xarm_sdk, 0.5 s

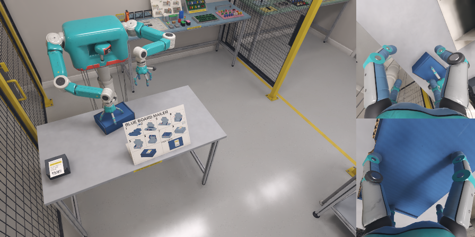R 473 -69 929, 2 0 -100, 100 5 2, 126, tips 0 -83 117, 85 0 116, 0 81 118, -82 0 118. L 444 202 1152, 13 0 -99, 98 18 12, 99, tips 0 56 123, 56 0 123, 0 -56 123, -57 0 123. Base. Camera 1692 -203 2185, -59 34 -74, 44 89 5
right.set_servo_cartesian([473.5, -68.9, 928.6, 179.1, 0.3, 93.0])
right.set_gripper_position(850)
right.move_thumb(0.0, -82.7, 117.0)
right.move_index(84.9, 0.0, 115.6)
right.move_middle(0.0, 80.7, 117.8)
right.move_ring(-82.1, 0.0, 117.6)
left.set_servo_cartesian([443.7, 201.8, 1151.8, 172.8, 1.5, 100.3])
left.set_gripper_position(669)
left.move_thumb(0.0, 56.4, 123.3)
left.move_index(56.1, 0.0, 123.1)
left.move_middle(0.0, -56.3, 123.1)
left.move_ring(-56.6, 0.0, 122.9)
base.move(0.0, 0.0, 0.0)

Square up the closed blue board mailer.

right.set_servo_cartesian([483.0, -97.1, 921.1, 179.7, 1.1, 116.1])
right.move_thumb(0.0, -77.9, 119.5)
right.move_index(75.1, 0.0, 120.5)
right.move_middle(0.0, 75.6, 120.7)
right.move_ring(-75.8, 0.0, 120.7)
left.set_servo_cartesian([444.5, 201.3, 1151.4, 172.9, 1.4, 100.3])
left.move_thumb(0.0, 56.6, 123.3)
left.move_index(56.3, 0.0, 123.1)
left.move_middle(0.0, -56.6, 123.0)
left.move_ring(-57.0, 0.0, 122.8)
base.move(0.1, 0.0, 0.0)
